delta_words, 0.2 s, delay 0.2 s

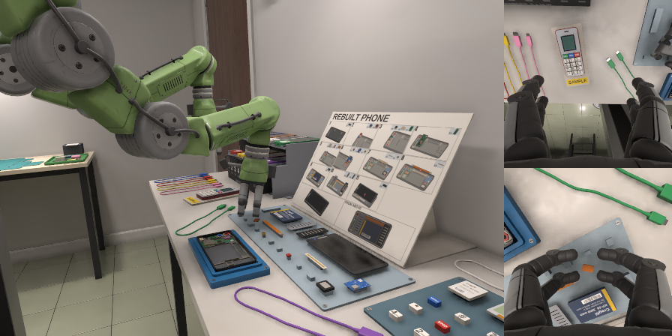R -21 280 807, -17 99 1, 8 0 100, 25, tips 18 -21 130, 18 20 131, -18 20 131, -18 -21 130. L -145 130 998, 0 100 0, 36 0 -93, 126, tips 18 74 147, 18 -74 147, -18 -74 147, -18 74 147. Base. Camera 303, -1 19 98, 100 5 0

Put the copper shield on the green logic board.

R down 12 ccw 1 close 1i500500500m500500500r500500500 L right 0 B500500500
